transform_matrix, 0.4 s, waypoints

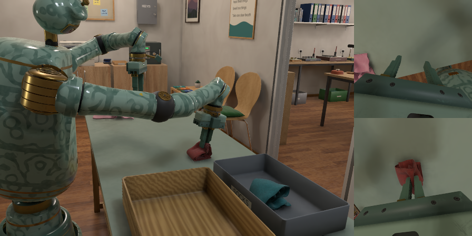R 612 -71 50, -19 0 -98, 97 15 -19, 8. L 420 206 211, 1 0 -100, -50 -87 -1, 60. Base. Camera 162 -1093 469, 30 91 -28, 95 -31 2
right matrix: -0.148 0.970 -0.192 0.612 0.989 0.150 -0.002 -0.071 0.026 -0.190 -0.981 0.050; gripper: 0.008
left matrix: 0.868 -0.496 0.005 0.420 -0.496 -0.868 0.005 0.206 0.002 -0.007 -1.000 0.211; gripper: 0.060
base: 0.000 0.000 0.000

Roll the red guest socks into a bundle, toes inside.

right matrix: -0.168 0.964 -0.206 0.621 0.985 0.169 -0.011 -0.068 0.024 -0.205 -0.979 0.036; gripper: 0.005
left matrix: 0.868 -0.496 0.005 0.420 -0.496 -0.868 0.005 0.205 0.002 -0.007 -1.000 0.211
